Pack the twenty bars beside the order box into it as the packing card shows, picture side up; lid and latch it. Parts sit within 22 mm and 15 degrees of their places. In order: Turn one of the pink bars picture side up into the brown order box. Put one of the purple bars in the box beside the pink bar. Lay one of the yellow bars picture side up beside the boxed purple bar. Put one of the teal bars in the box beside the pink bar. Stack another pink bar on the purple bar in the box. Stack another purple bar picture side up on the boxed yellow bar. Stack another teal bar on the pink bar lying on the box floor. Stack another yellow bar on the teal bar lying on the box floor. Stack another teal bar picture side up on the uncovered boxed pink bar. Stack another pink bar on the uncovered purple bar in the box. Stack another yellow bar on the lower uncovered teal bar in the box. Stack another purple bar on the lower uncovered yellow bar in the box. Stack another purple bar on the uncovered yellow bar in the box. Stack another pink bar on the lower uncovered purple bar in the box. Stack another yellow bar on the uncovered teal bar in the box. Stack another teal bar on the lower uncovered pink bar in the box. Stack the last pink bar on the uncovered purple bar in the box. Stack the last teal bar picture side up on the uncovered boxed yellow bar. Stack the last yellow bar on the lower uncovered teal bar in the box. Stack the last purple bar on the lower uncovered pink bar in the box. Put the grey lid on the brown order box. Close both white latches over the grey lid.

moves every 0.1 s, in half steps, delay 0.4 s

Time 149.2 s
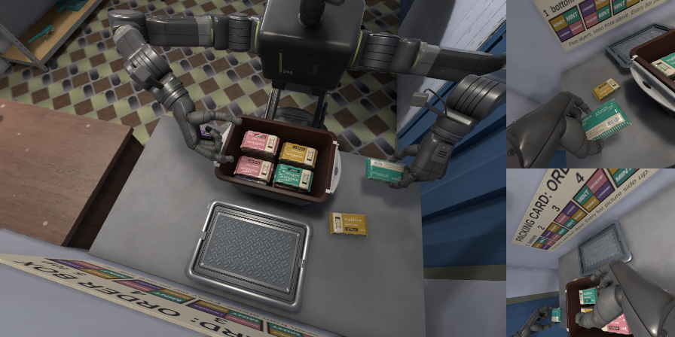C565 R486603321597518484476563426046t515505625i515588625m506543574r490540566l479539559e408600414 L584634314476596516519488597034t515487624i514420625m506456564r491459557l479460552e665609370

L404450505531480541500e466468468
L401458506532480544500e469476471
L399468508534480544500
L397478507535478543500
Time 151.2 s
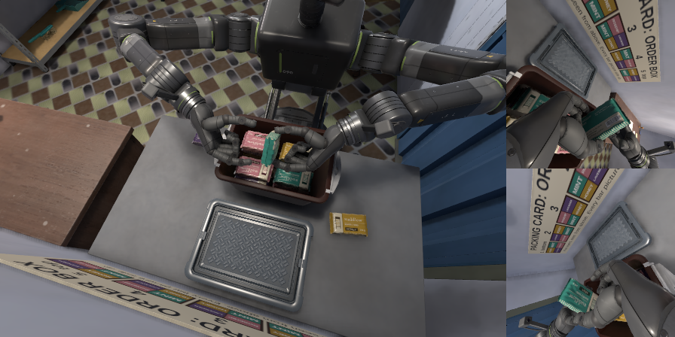C565 R493601318597496477486569429046t515505625i515588625m506543574r490540566l479539559e408602412 L509606318404500527520430569034t515487624i514420625m506455563r490457556l478458551e636589344

R533496496
R521496498
Re506492494 Lt504474495i502527494
hold
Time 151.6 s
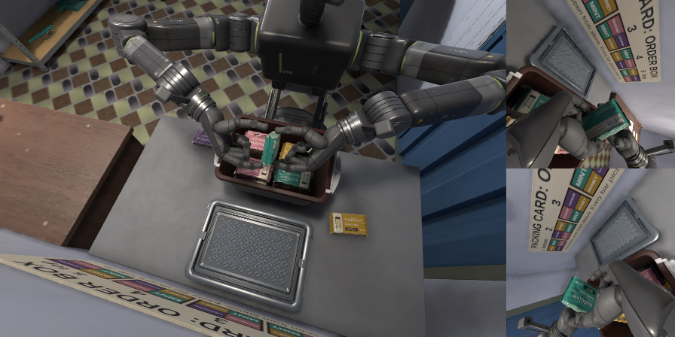C565 R500602316597496477486569429046t515505625i515588625m506543574r490540566l479539559e411599408 L509606318404500527520430569034t513486624i516420626m506455563r490457556l478458551e636589344

hold
hold
Rt500504500i500495500
R502498501t500510500i500489500
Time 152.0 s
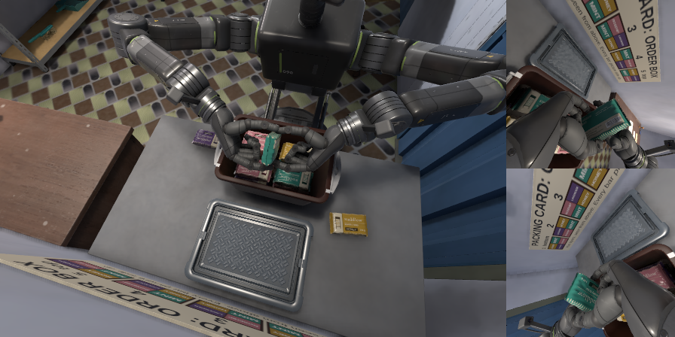C565 R505601315597496477486569429046t515505625i515588625m506543574r490540566l479539559e413597405 L509606318404500527520430569034t514486624i516420626m506455563r490457556l478458551e636589344

Rt500510500i500488500
R501498503t500509500i500495500
Rt501503500i501495500
Rt501513498i502485498m500500497r500500497l500500498
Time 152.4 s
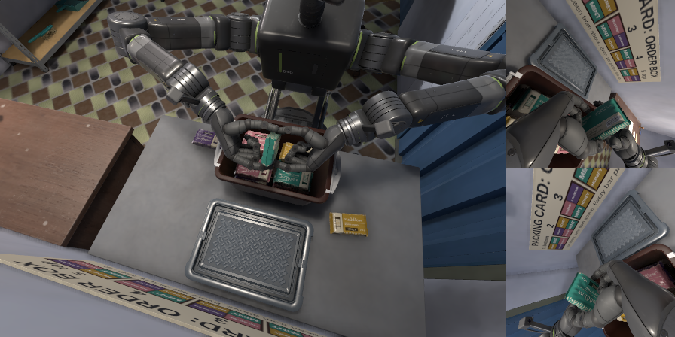C565 R505601315597496477486569429042t515507625i515585625m506543574r490540566l479539559e413596405 L509606318404500527520430569034t515487624i516420626m506455563r490457556l478458551e636589344

Rt502523496i503475495
Rt501525496i502474495m500500497r500500497l501500497
Rt502527495i503472494m500500497r500500497
Rm500500497r500500497l501501498
Ri503473494m500500497r500500497l500500498
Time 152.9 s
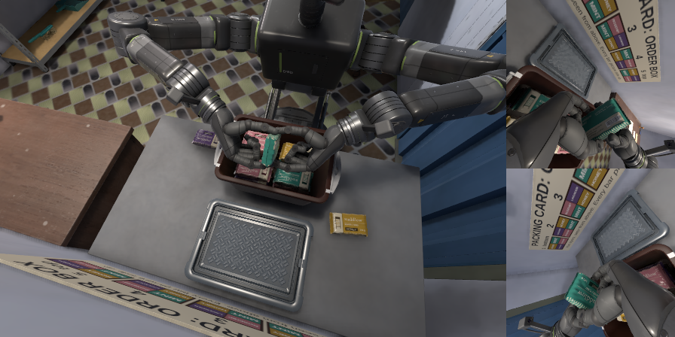C565 R505602315597496477486569429036t515512625i515580626m506543574r490540565l479540559e413596405 L509606318404500527520430569034t515487624i515420626m506455563r490457556l478458551e636589344

Rm500500497r500500497l500500498 L501498503t501486498i501514498
L504498501t501500500i499500500
Rm500500497r500501498l500501498 Lt500501500i500499500
L504498501t500501500i500499500
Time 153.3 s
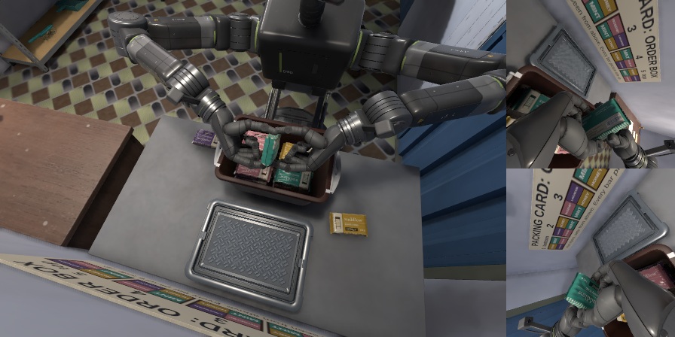C565 R505602315597496477486569429034t515512624i516579625m506543569r490540561l479540555e413596405 L509606318404500527520430569034t515487624i516420626m506455563r490457556l478458551e636589344

L513498498t500502500i501499500
Rm500501498r499501498l500501499 L533498494t500502500i500498500
L554498483494502492500t500508500i500493500m500501504r500502504l501502502
L569500474488508479500t500506500i500495500m500500506l500501502
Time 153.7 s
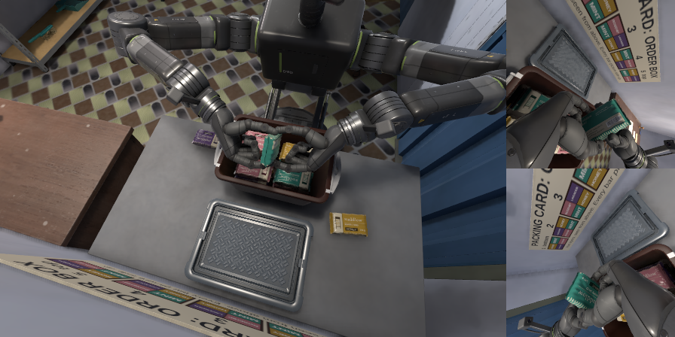C565 R505602315597496477486569429034t515512625i515579625m506543566r490540559l479540553e413596405 L510606318404500527520430569036t515488624i515418626m506455563r490457556l478458551e636589344

R503496503497496501500m500501499r500502499l500500499 L570500466481514467500t500503500i500497500m500500506r500502507l501502505
R503496503492490506500 L560502464476518457500m500500506r500500504l500501504e499490504
R504496501483482514500 L549502465470522449500m500501505r500500504
R505496504475472519500 L543502465469522446500l500500502
